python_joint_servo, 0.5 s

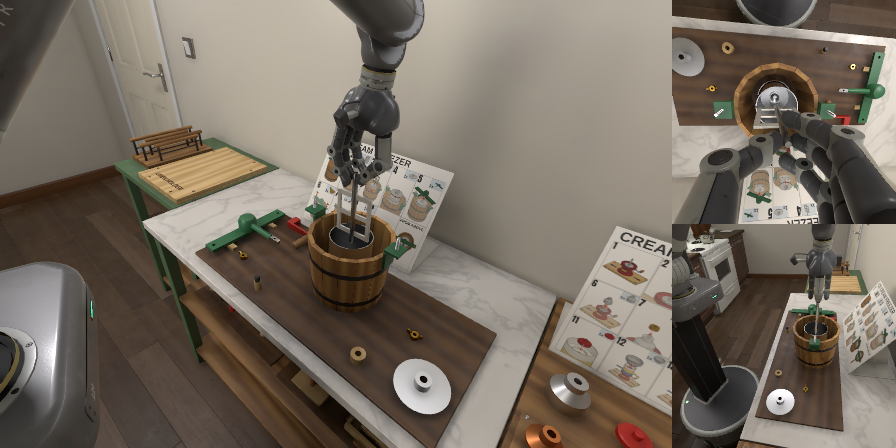R joints -7 33 10 81 -21 79 -114, 648 179 334, -4 11 -99, -29 95 12, 7, tips 0 -13 175, 30 5 176, 0 17 179, -30 4 176. Torso joints 821. Base. Camera 274 -313 627, 46 69 -56, 85 -53 4
arm.servo_j([-0.125, 0.574, 0.172, 1.418, -0.364, 1.376, -1.998])
arm.gripper.move(0.007)
arm.move_thumb(0.000, -0.013, 0.175)
arm.move_index(0.030, 0.005, 0.176)
arm.move_middle(0.000, 0.017, 0.179)
arm.move_ring(-0.030, 0.004, 0.176)
torso.move(0.821)
base.move(0.000, 0.000, 0.000)

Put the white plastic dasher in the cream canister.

arm.servo_j([-0.110, 0.645, 0.182, 1.478, -0.314, 1.222, -1.960])
arm.gripper.move(0.000)
arm.move_thumb(0.000, -0.004, 0.171)
arm.move_middle(0.000, 0.004, 0.174)
